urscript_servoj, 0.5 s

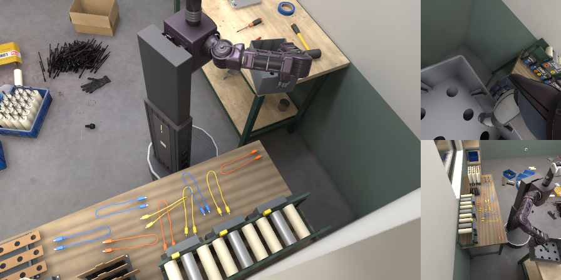R joints 108 62 -135 111 -99 75 -19, 408 -315 1010, 13 32 -94, -35 -87 -35, 37, tips 13 14 104, 17 64 105, 3 64 106, -10 64 102, -24 66 92. Torso joints 804. Base. Camera -673 -719 2232, 39 29 -87, 70 -71 8
servoj([1.8791, 1.0750, -2.3624, 1.9383, -1.7267, 1.3122, -0.3275])
rq_move(138)
set_thumb([0.013, 0.014, 0.104])
set_index([0.017, 0.064, 0.105])
set_middle([0.003, 0.064, 0.106])
set_ring([-0.010, 0.064, 0.102])
set_little([-0.024, 0.066, 0.092])
set_torso([0.804])
set_base([0.000, 0.000, 0.0000])

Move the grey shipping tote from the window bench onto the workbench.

servoj([1.9652, 1.1022, -2.3411, 1.9728, -1.6763, 1.3971, -0.3519])
set_middle([0.004, 0.064, 0.105])
set_little([-0.024, 0.067, 0.092])
set_base([0.000, 0.000, 0.0001])
